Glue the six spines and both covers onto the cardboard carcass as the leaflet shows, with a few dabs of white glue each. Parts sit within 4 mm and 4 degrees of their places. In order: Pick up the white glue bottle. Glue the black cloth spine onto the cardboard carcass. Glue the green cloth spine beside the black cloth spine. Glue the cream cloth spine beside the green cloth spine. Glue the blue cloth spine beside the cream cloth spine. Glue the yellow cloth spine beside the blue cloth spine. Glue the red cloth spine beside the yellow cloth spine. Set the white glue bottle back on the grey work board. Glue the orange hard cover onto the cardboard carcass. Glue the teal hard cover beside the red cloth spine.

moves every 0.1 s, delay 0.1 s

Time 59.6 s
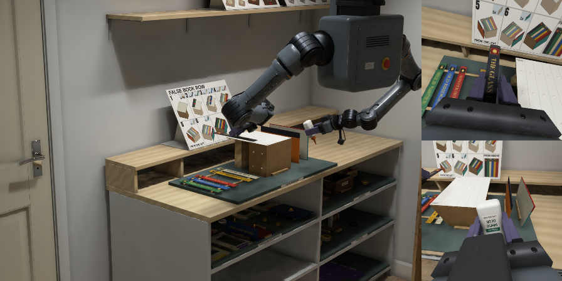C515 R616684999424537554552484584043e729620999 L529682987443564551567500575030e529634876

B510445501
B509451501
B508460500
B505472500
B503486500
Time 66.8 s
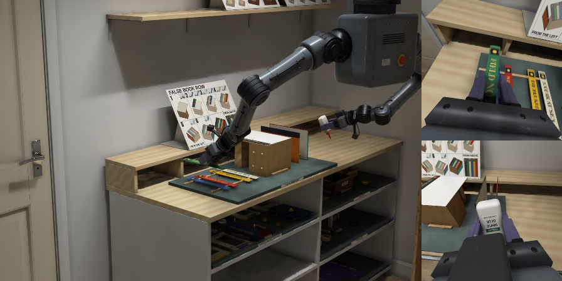C515 R633684999424537554552484584043e745620999 L493701945442564551566500575030e538610847

L525467529
L526471530
L528478533499500501500
L531486536
L533494538
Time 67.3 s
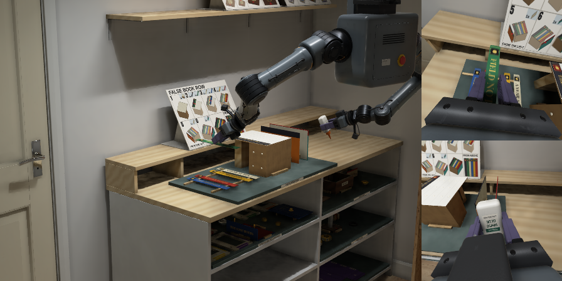C515 R633684999424537554552484584043e745620999 L507684961441564550566503575030e536612852

L534499538499500501500
L534500538
L533500538
L533501537499500501500
L533501537
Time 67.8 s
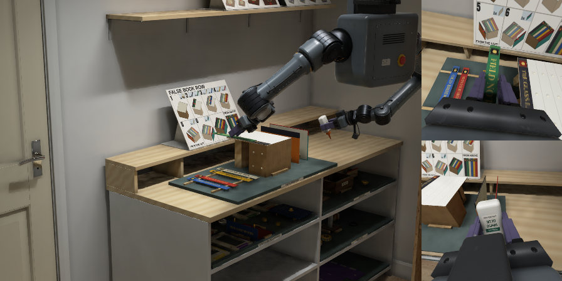C515 R633684999424537554552484584043e745620999 L526682983441564549566504575030e539626870

L533500538
L531501535499500501500
L525504527
L517508520
L511513512
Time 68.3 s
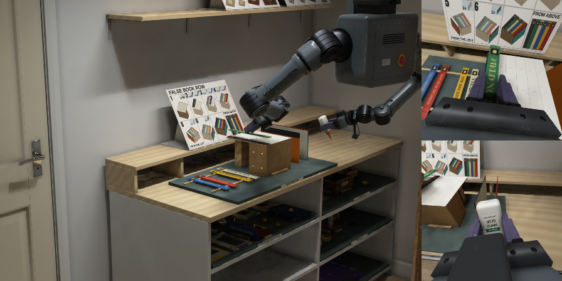C515 R633684999424537554552484584043e745620999 L543683999439563548566507575030e542631895

L507515506
L503509502
L500503501
hold
L500500500
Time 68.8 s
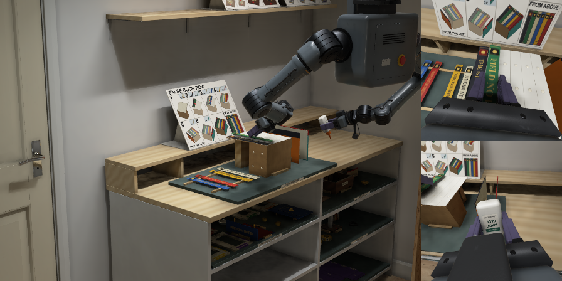C515 R633684999424537554552484584043e745620999 L546689999439563548566507575030e545632900

hold
L501503500
L501505501
L500504500
L499501500500500500510
L499500499500500500506
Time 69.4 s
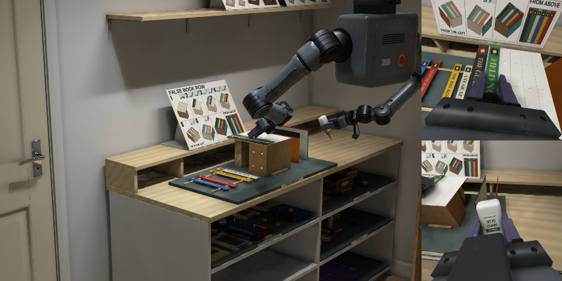C515 R633684999424537554552484584043e745620999 L546690999439563548566507575030e545633900

hold
hold
hold
hold
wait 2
L496489495500500500506
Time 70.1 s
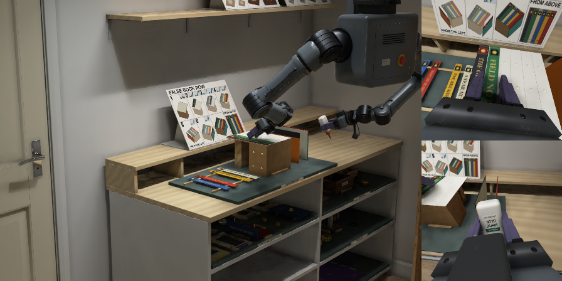C515 R633684999424537554552484584043e745620999 L546690999439563548566507575036e545633900

L489480488
L477485476501500499500
L469495465502500498500e492496452
L466505461503500498500e495495450
L469514465503500499500e497493458
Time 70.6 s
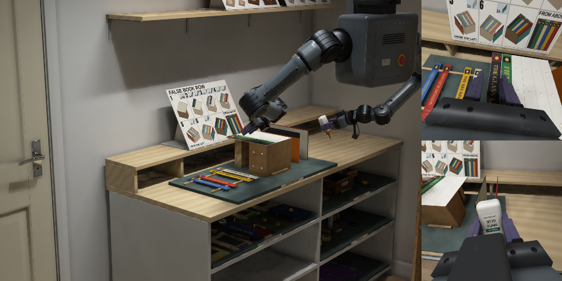C515 R633684999424537554552484584043e745620999 L537684995440564549566505575042e541630886

L480530478502500499500
L491546490
L499553499501500499500
L502551502
L502542502
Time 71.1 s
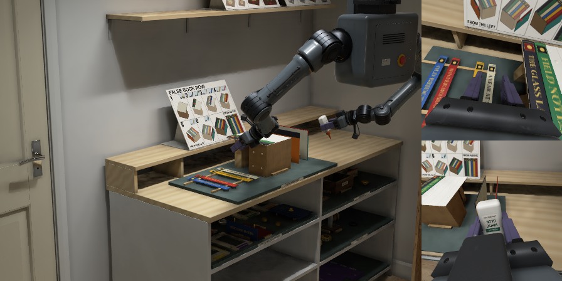C515 R633684999424537554552484584043e745620999 L527704985442563551566501575042e543632877

L502531501
L501516500
L501505500
L500500500
hold
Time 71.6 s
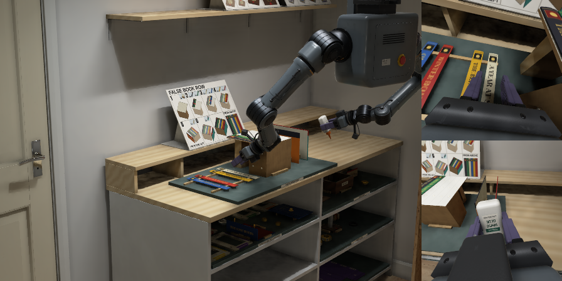C515 R633684999424537554552484584043e745620999 L528718985442563551566500575042e548637882

L500501500
L500510500
L501519500
L501519500501500500500
L500514500
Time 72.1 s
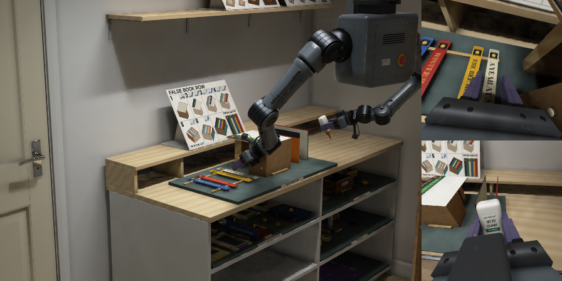C515 R633684999424537554552484584043e745620999 L528724985442563552566500575042e551640884

L499508500500500500500
L500504500
hold
L500500500
L500500501500500500485
hold
L500499500
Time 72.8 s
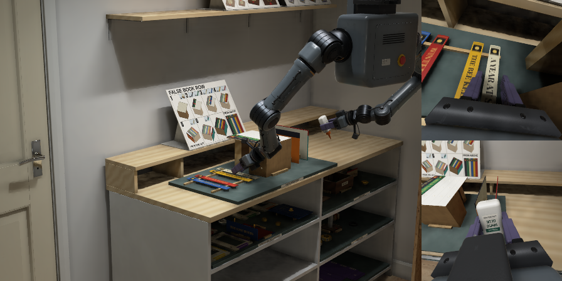C515 R633684999424537554552484584043e745620999 L528726986442563552566500575042e552641885

hold
hold
hold
hold
hold
L500485500
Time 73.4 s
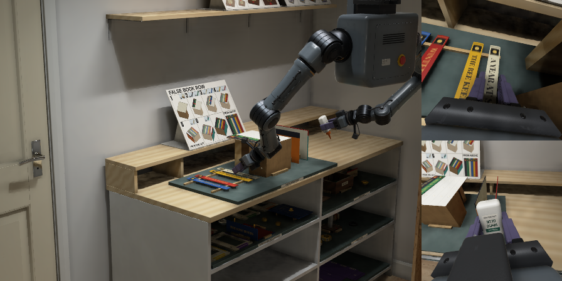C515 R633684999424537554552484584043e745620999 L528726986442563552566500575030e552641885

L500469500
L498457500
L499450500
L500447500
L501448502499500501500
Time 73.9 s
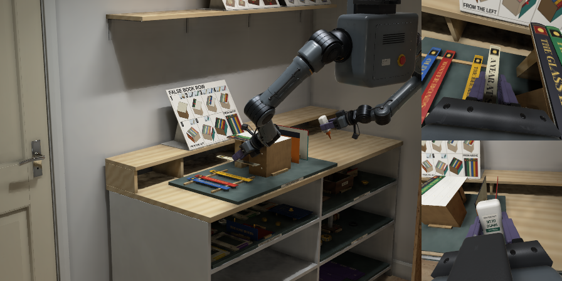C515 R633684999424537554552484584043e745620999 L528708985442563552566500575030e545634879

L505450507
L511455514499500501500
L521471525498500502500
L531487535498500502500
L535496539498499502500
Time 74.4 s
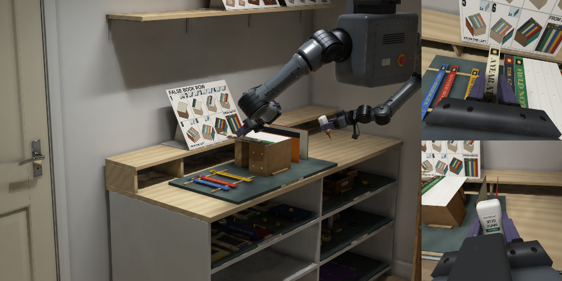C515 R633684999424537554552484584043e745620999 L534684991441563550567503575030e540629881

L533500537
L527504530499500501500
L520508522
L512513513
L507515507
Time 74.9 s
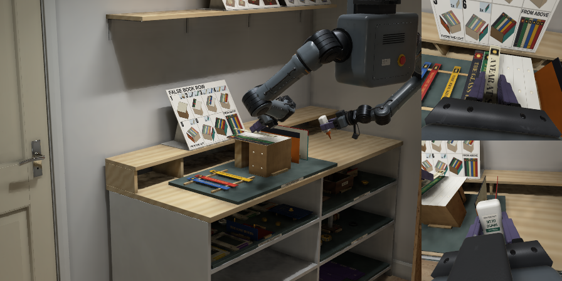C515 R633684999424537554552484584043e745620999 L550684999439563548566507575030e546631905

L503511503
hold
hold
hold
hold
hold
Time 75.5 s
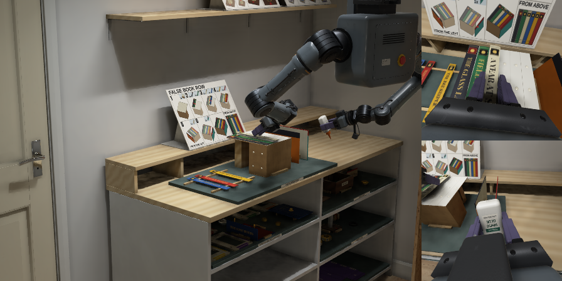C515 R633684999424537554552484584043e745620999 L552689999439563548566507575030e548633907

L500503500
L500505501
L500504500
L500501499499500500510
L499500499499500500506
hold
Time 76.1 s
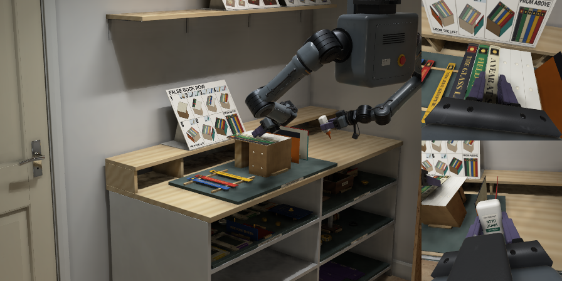C515 R633684999424537554552484584043e745620999 L552690999439563548566507575030e548633907

hold
L500500500
hold
hold
hold
L497489496500500500506
